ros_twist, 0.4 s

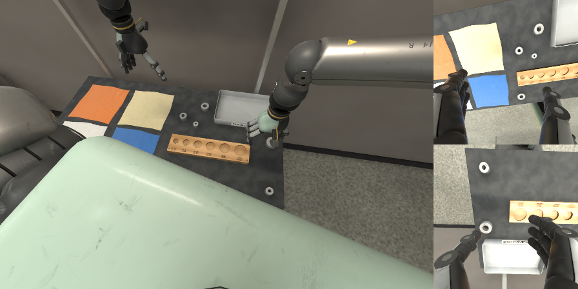R 441 -22 219, -1 0 -100, -34 94 0, 84, tips 0 -54 145, 23 48 146, 0 48 146, -23 48 146. L 478 472 320, 0 0 -100, 0 -100 0, 126, tips 0 76 145, 23 -74 147, 0 -74 147, -23 -74 147. Base. Camera 113 27 735, 41 17 -90, 39 -92 0

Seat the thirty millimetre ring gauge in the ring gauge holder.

right_twist: {linear: {x: 0.060, y: -0.037, z: -0.040}, angular: {x: 0.00, y: -0.01, z: 0.68}}
right_gripper: {position: 0.079}
right_thumb: {thumb_x: 0.000, thumb_y: 0.001, thumb_z: 0.002}
right_index: {index_x: 0.000, index_y: 0.000, index_z: 0.000}
right_middle: {middle_x: 0.000, middle_y: 0.000, middle_z: 0.000}
right_ring: {ring_x: 0.000, ring_y: 0.000, ring_z: 0.000}
left_twist: {linear: {x: 0.000, y: 0.000, z: 0.000}, angular: {x: 0.00, y: 0.00, z: 0.00}}
left_gripper: {position: 0.126}
left_thumb: {thumb_x: 0.000, thumb_y: 0.000, thumb_z: 0.000}
left_index: {index_x: 0.000, index_y: 0.000, index_z: 0.000}
left_middle: {middle_x: 0.000, middle_y: 0.000, middle_z: 0.000}
left_ring: {ring_x: 0.000, ring_y: 0.000, ring_z: 0.000}
cmd_vel: {linear: {x: 0.000, y: 0.000}, angular: {z: 0.000}}
